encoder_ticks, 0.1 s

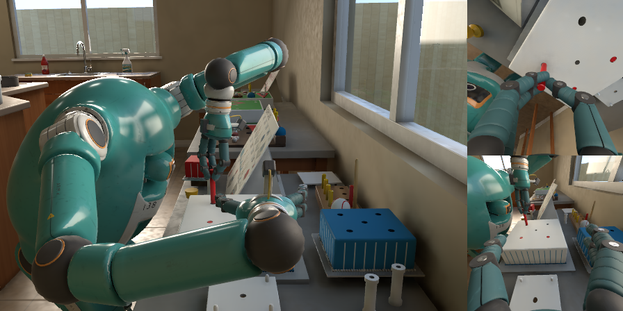R joints 58 66 -4 79 147 -100 15, 475 -262 211, -28 95 -14, 96 28 0, 126, tips 0 -73 145, 12 72 146, -12 71 147. L joints 141 43 -80 121 -63 77 68, 308 -33 175, -8 -5 -100, 78 -62 -3, 0, tips 0 8 144, 12 -1 145, -12 -8 146. Torso joints 340. Base. Camera 623 -939 474, -27 93 -26, 96 28 -2
2705,2798,1998,2947,3722,905,2224,126,0,-73,145,12,72,146,-12,71,147,3656,2535,1137,3423,1328,2928,2821,0,0,8,144,12,-1,145,-12,-8,146,340,0,0,2048

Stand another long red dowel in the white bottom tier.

2705,2798,1998,2947,3722,905,2224,126,0,-73,145,12,71,146,-12,72,146,3649,2532,1131,3428,1317,2921,2825,0,0,3,142,12,0,143,-12,-1,144,340,0,0,2048
